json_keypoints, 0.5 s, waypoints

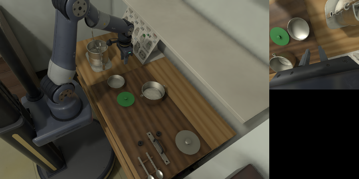R 456 115 142, 0 1 -100, 3 100 1, 30. Base. Camera 69 -564 907, 35 48 -80, 86 -51 7
{"arm": {"points": [455.6, 113.5, 262.1, 454.9, 89.6, 141.8, 456.6, 140.0, 142.4]}, "base": [0.0, 0.0, 0.000]}

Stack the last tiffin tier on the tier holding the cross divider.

{"arm": {"points": [524.8, -51.5, 222.3, 525.8, -75.7, 102.1, 525.5, -25.3, 102.5]}}
